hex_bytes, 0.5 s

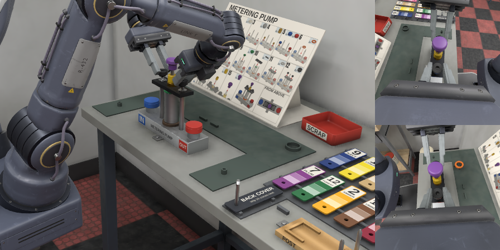R 1 448 1250, -42 71 57, 80 0 60, 26. L -55 447 1326, 42 71 -57, -80 0 -60, 26. Base. Camera 620, 1 42 91, 100 -3 0

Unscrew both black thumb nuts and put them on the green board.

66075869B67980098CD1266E8A66AA992805673D14800800800
